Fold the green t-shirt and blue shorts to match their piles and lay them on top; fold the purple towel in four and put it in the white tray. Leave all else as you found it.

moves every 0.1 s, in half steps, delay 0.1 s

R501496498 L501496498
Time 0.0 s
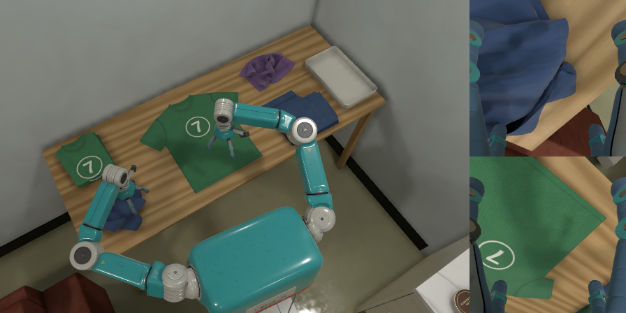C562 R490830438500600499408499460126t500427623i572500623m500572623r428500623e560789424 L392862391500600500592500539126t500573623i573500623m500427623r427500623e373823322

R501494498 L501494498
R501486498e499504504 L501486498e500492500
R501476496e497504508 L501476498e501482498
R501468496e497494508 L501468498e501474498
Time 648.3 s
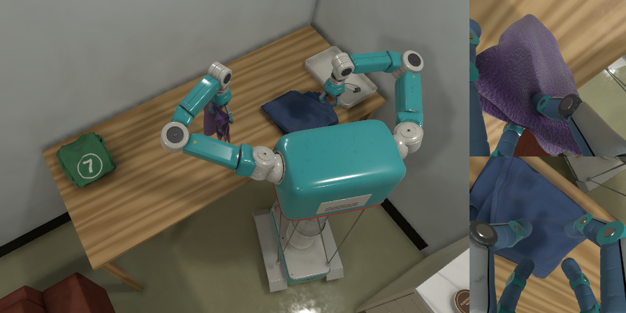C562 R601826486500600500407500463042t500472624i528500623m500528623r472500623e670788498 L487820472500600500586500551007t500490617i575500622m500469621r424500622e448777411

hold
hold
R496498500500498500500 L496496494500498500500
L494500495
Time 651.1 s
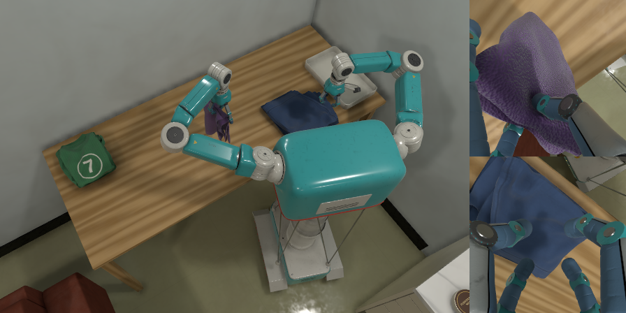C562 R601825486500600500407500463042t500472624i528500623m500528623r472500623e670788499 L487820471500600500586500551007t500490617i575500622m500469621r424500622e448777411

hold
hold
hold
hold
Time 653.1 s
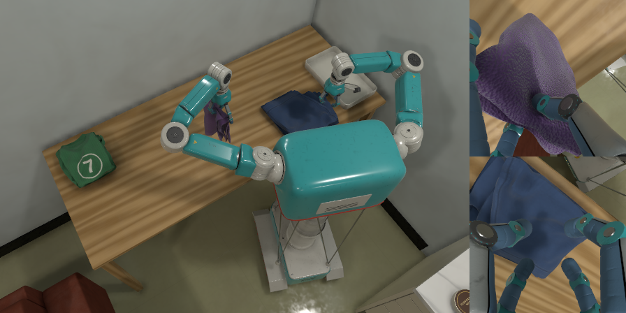C562 R601825486500600500407500463042t500472624i528500623m500528623r472500623e670788499 L487820471500600500586500551007t500490617i575500622m500469621r424500622e448777411

hold
hold
hold
hold
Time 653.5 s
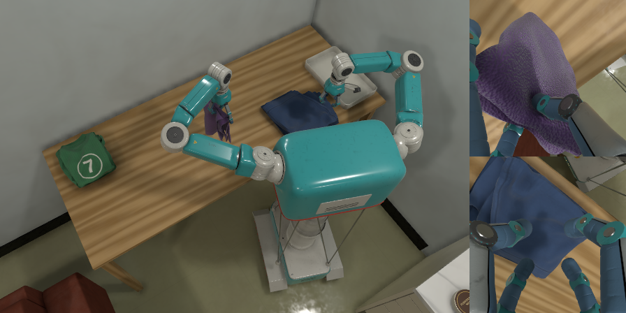C562 R601825486500600500407500463042t500472624i528500623m500528623r472500623e670788499 L487820471500600500586500551007t500490617i575500622m500469621r424500622e448777411

hold
hold
hold
B500500498
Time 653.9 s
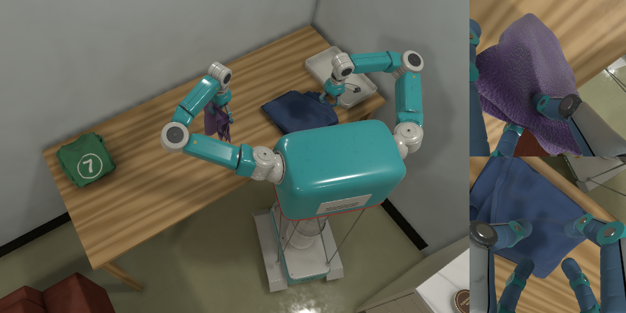C562 R601825486500600500407500463042t500472624i528500623m500528623r472500623e670788499 L487820471500600500586500551007t500490617i575500622m500469621r424500622e448777411

B500500491
B500500482
B500499471
L503496499500502500500 B500499463
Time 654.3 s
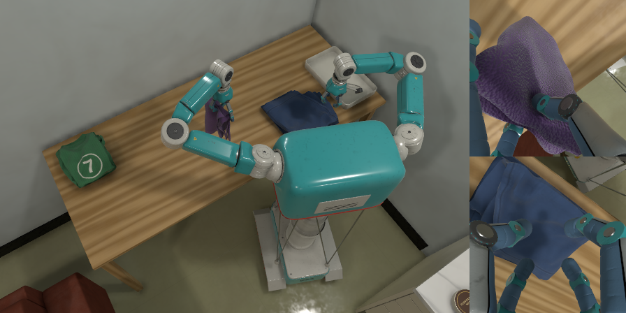C562 R604825486500600500406500467042t500472624i528500623m500528623r472500623e673788496 L489820475500600500588500548007t500490617i575500622m500469621r424500622e448777414

B500497454
R502500501 L503498503m500542473 B501496446
B501495438
R502498501 B500493434
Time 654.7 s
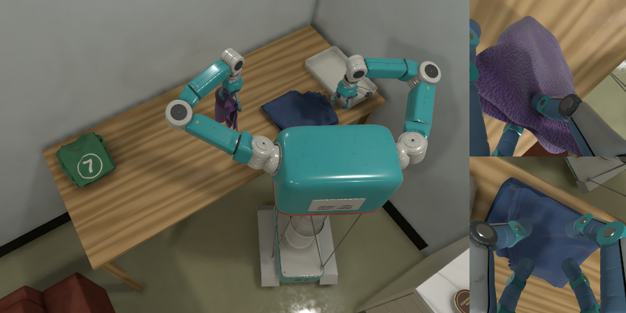C562 R615826483500600500402500481042t500472624i528500623m500528623r472500623e684788485 L500820490500600500594500534006t500490617i575500622m500470621r424500622e450777434

L500498500 B500491429
B502489425
R502498500 B502486420
B502485422
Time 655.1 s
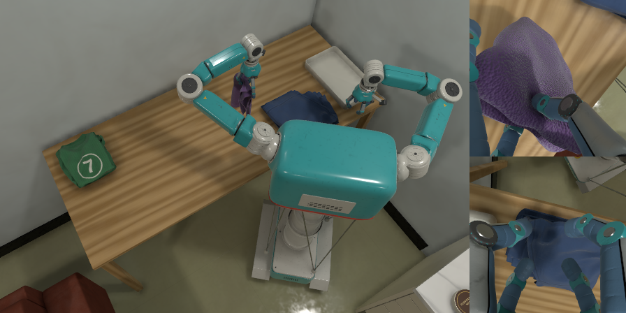C562 R631825476500600500400500503042t500472624i528500623m500528623r472500623e698788464 L521820508500600500599500513006t500490617i575500622m500470621r424500622e459777463

B502482424
B503479428
B502477432
L502498500 B501475436
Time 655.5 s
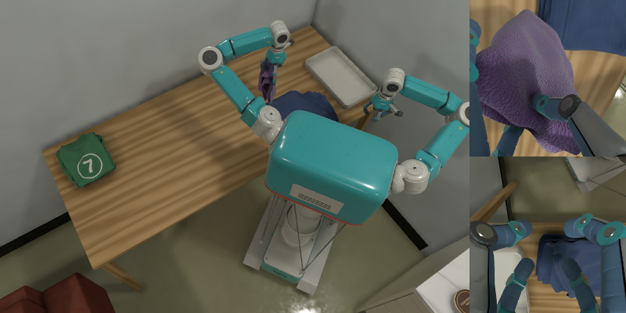C562 R648825466500600500404500527042t500472624i528500623m500528623r472500623e709788437 L548820524500600499599500488006t500489617i575500622m500470621r424500622e477777496

B501472439
B501470444
B500468454
L497498499 B499466462
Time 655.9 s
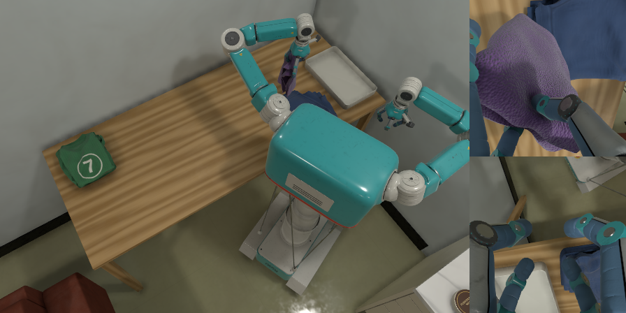C562 R659826456500600500411500545042t500472624i528500623m500528623r472500623e713788414 L572820532500600499595500469005t500489617i575500622m500470621r424500622e498777520

L495496498 B499464469
B498462476
B497461486
B497461490
